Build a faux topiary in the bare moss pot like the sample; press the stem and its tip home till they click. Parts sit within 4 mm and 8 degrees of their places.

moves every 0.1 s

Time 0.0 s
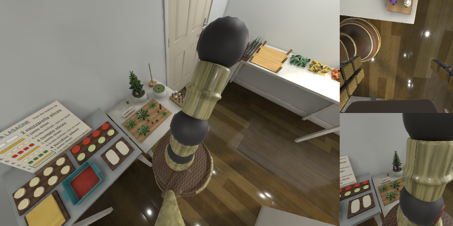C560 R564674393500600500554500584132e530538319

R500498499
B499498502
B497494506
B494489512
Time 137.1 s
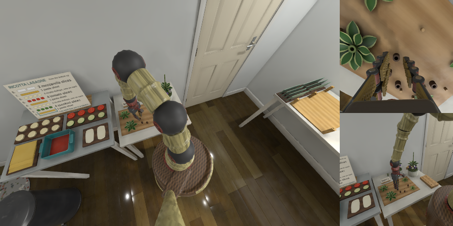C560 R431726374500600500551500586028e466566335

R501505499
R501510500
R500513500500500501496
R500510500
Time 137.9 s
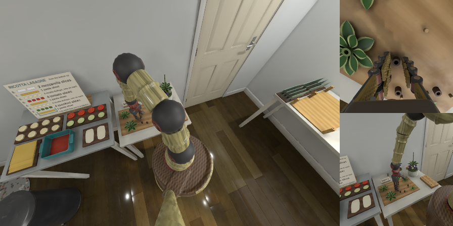C560 R431732375500600500551500586024e464570338

R501498499500500500488
hold
hold
hold
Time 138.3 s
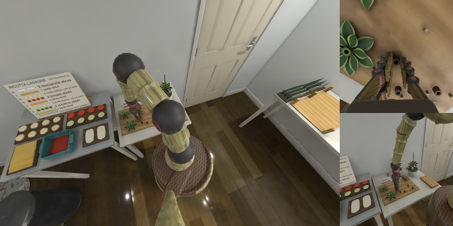C560 R431732374500600500551500586015e464570338

R500499500
R500499500500500500496
hold
hold
R501494499
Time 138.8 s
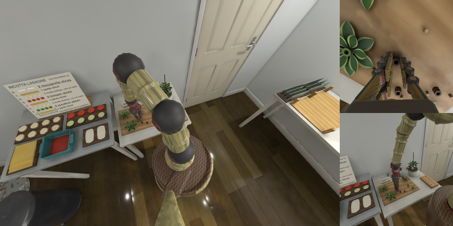C560 R431732375500600500551500586015e464570338

R501489499
R503480502
R506472506
R512464513
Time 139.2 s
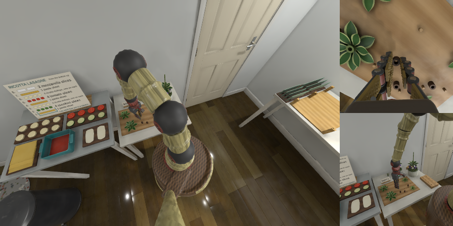C560 R432725376499600500551500586015e468565336

R519460519500501499500
R523458524
R525458527500501499500
R526459528
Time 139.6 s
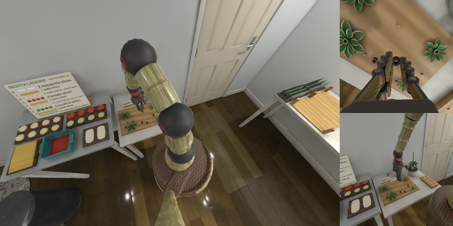C560 R441707386500600500552500586015e478555333

R527460529500501500500
R527461529500502500500
R528461529500502499500
R528461530500502499500
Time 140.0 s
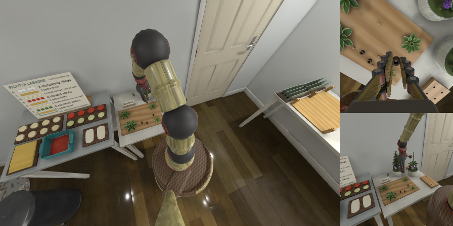C560 R452691398499600500553501584015e488549331

R528461530500502499500
R528462530501502499500
R528462530501502499500
R528462530500502499500
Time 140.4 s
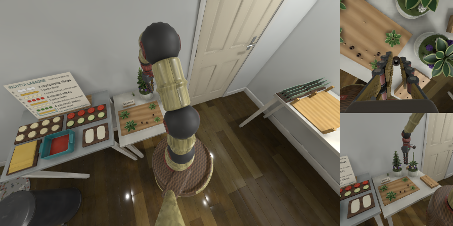C560 R464675412499600500556500583015e495545331

R528462530
R528464530500501500500
R528465530500502500500
R527467528
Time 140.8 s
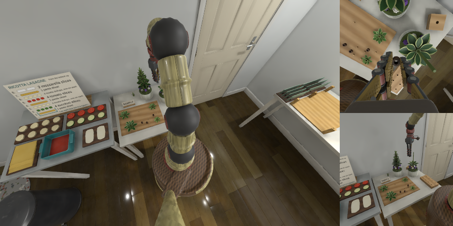C560 R476659426499600499558501582015e500544334

R524472525501501499500
R520479520
R515486515
R509493508
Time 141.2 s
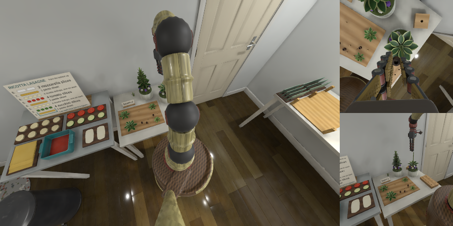C560 R485650435500600500559500581015e503545338

R504498503
hold
hold
hold
R501499498
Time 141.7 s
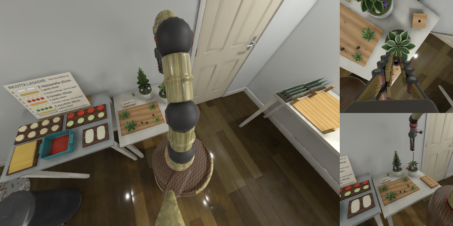C560 R486650436500600500559500581015e503546339

hold
R501499497
hold
hold
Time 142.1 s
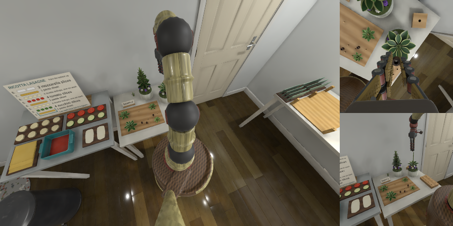C560 R486651436500600500559500581015e504545338

hold
R504498500
R507499501
R507503501
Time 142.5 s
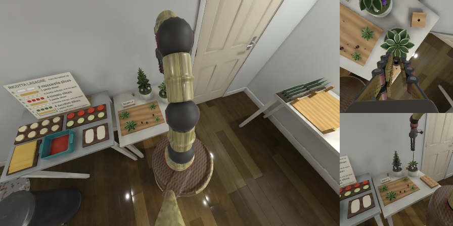C560 R488651437500600500559500581015e504546339

R506507500
R503509499
R501508498
R500510498
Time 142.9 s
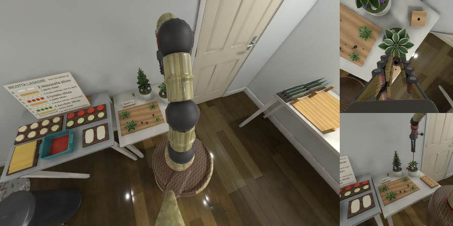C560 R489656437500600500559500581015e504547340

R500514498
R500522499
R500529499
R500538499
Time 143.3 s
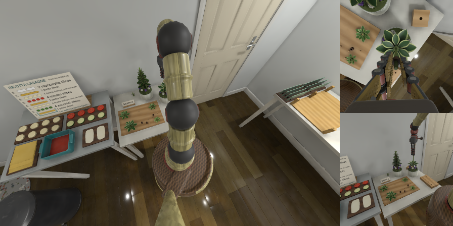C560 R489667437500600500559500581015e504550344

R500542498
R500541498
R500536498
R500528498
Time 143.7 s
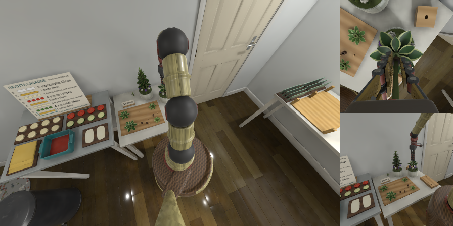C560 R489685437500600500559500581015e503556350

R501520498
R501511498
R500504499
R500500499
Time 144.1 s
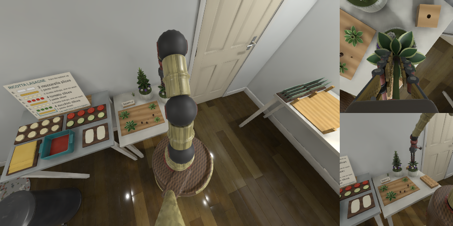C560 R489690437500600500559500581015e502559352

hold
hold
R500500499500500500510
hold
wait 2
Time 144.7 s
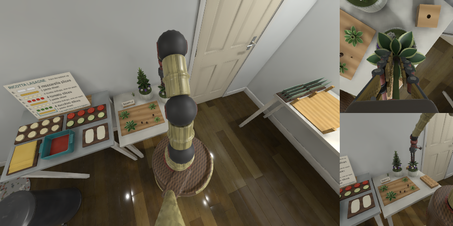C560 R489690437500600500559500581016e502559353

hold
hold
hold
hold
R501497498
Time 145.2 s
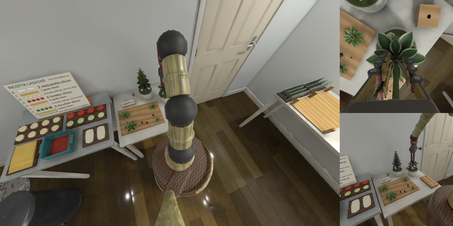C560 R489690437500600500559500581025e502559352

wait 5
R500498499
hold
hold
hold
R500493498
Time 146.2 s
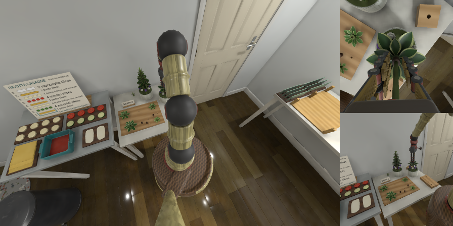C560 R489690437500600500559500581025e502559352

R500488498
R500479499
R500471499
R500460499
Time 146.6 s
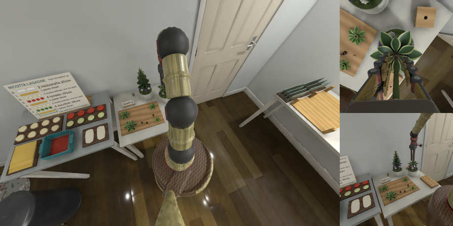C560 R489680437500600500559500581025e503556349

R501454498
R501448499
R500447498
R498451497
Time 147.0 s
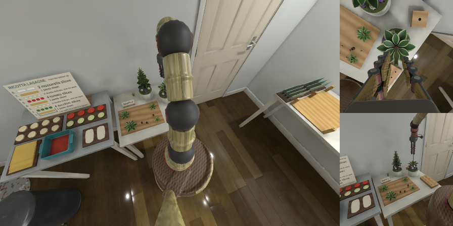C560 R488658437500600501559500581025e504548342

R495459493499500500540
R490471488500500500540
R484482481500500500540
R477495473500500500540
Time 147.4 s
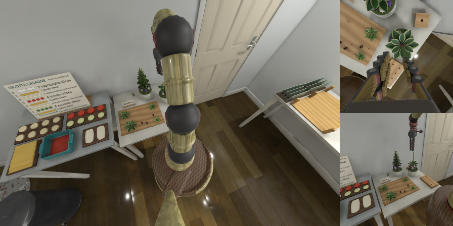C560 R483648431500600501559500581030e503543335

R471505467499501500540
R468514464499501500540
R467519464500501500540
R468524465500501501540
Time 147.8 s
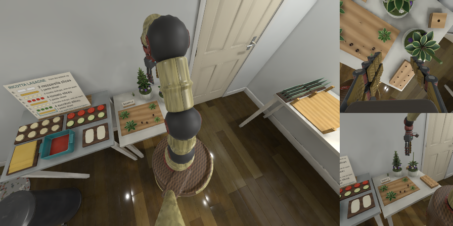C560 R469655417501600501560499580065e499541327

R469526465500501501538
R469527465
R469528466
R470529467499501501500
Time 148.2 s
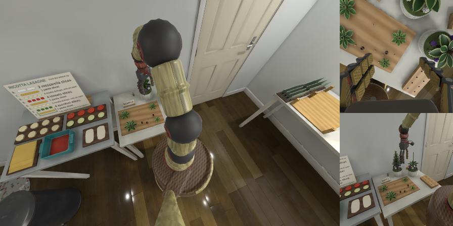C560 R456668402500600501561499580098e494541323

R471529467
R471530467500501501500
R471531467500502500500
R471531467
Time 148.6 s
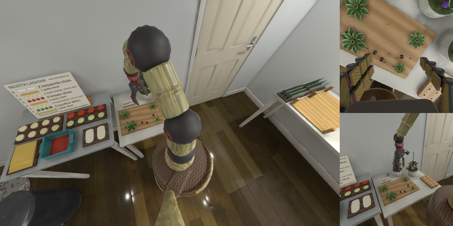C560 R443682389501600500563499578098e488544322

R471532467
R471532468
R472532469500501501500
R472532469
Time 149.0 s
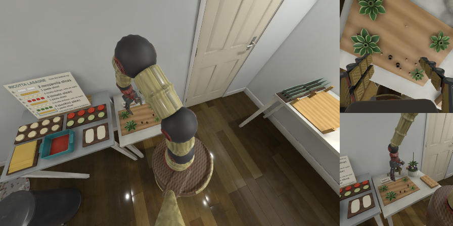C560 R430697375501600501564499577098e478549323

R472533469
R473534470
R474535472499501502500
R477533475
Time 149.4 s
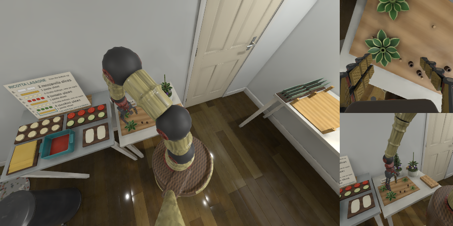C560 R419712363501600500564500576098e467556323

R481531479500500501500
R486526485
R491520491
R497512496
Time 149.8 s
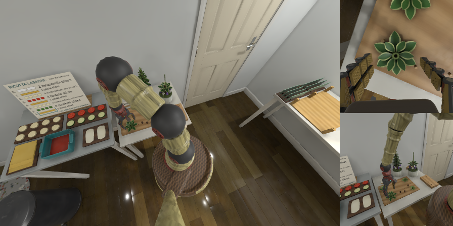C560 R413723357501600500564499577098e458564324

R500506499
hold
hold
hold
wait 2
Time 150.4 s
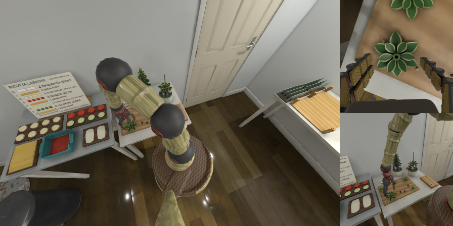C560 R413724357500600500564500577098e457565324

R501499501
hold
hold
hold
R502502500
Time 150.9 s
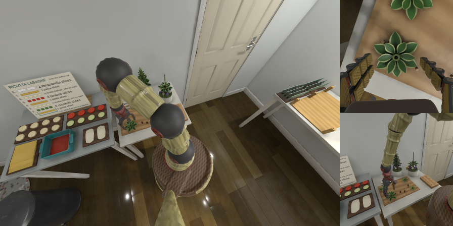C560 R413725357500600500564500577098e457565325

R502506501
R502510501
R501512501500499501493
R501510500
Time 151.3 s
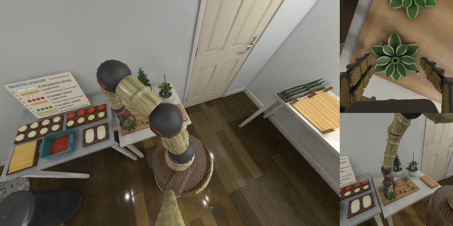C560 R413730357500600500564500577098e455568326

R501505500500500500500
hold
hold
R501498500500500500483
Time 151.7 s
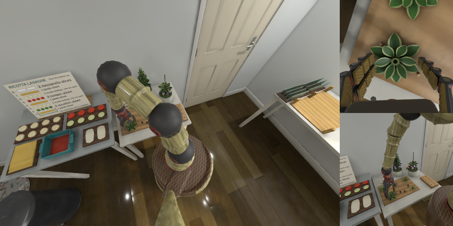C560 R413731357500600500564500577090e454570327

hold
hold
hold
hold
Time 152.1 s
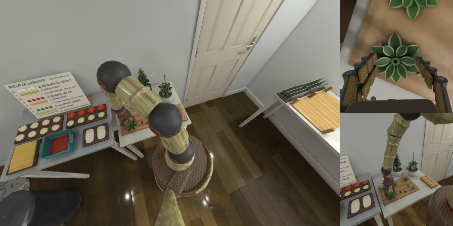C560 R413731357500600500564500577080e454570327

hold
hold
hold
hold
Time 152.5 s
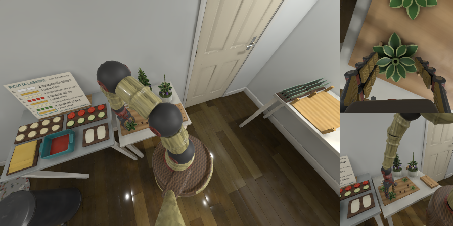C560 R413730358500600500564500577076e454569327

R502499500500500500496
hold
hold
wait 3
R501500499500500500496
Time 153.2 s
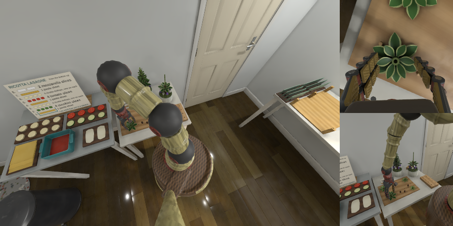C560 R413730358500600500564500577075e454569327

R501500499500500500509
R501500500500500500490
R501500500500500501510
hold
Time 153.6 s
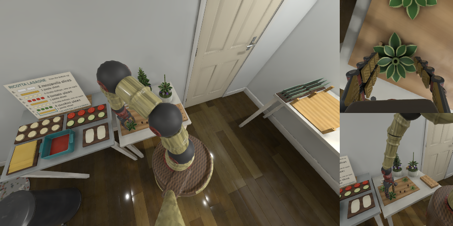C560 R413730358500600500564500577073e454569327

hold
R501499500500500500490
R501499500500500500490
R500497500500500500497
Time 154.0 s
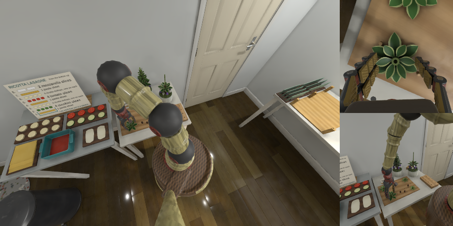C560 R414731357500600500564500577082e454569327

R501492500500500500492
R502485501
R505477504
R510471509
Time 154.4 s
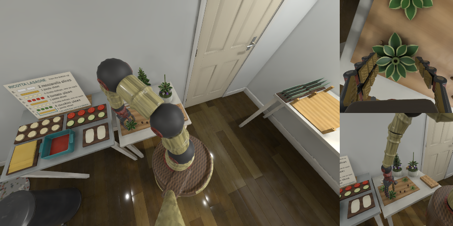C560 R414725358500600500564500577078e458566325

R515466515500500500493
R519466519
R521467521
R521468523500500499506
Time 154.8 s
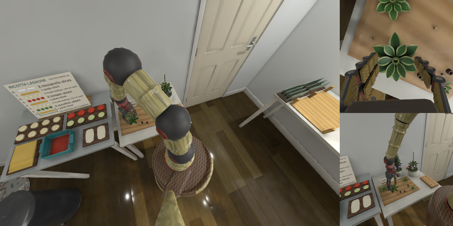C560 R421711366499600500564500577076e467557324

R522469523500499499500
R523470523
R523470524500499500508
R524470524
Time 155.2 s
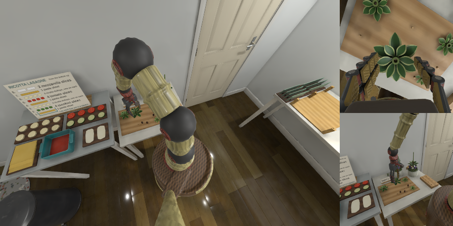C560 R430699376499600500563501578075e477550324

R524471524
R523471524501499499490
R523471524
R524471524500499499500
